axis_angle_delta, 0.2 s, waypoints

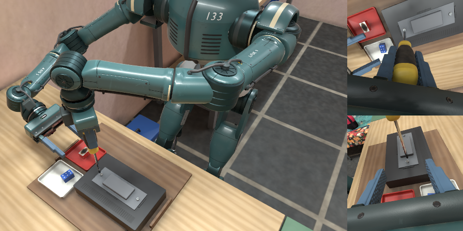R 530 -145 135, 0 93 -37, 100 0 -1, 66. L 524 -46 224, 1 0 -100, 53 85 0, 29. Base. Camera 781 375 773, -58 -39 -72, -56 83 0

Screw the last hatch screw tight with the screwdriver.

right position: 0.0 0.0 0.0; rotation: -0.93 0.37 0.08 0.5
left position: -0.1 -0.3 0.0; rotation: -0.01 0.00 1.00 49.9; gripper: 0.0
base: -0.1 0.1 0.0
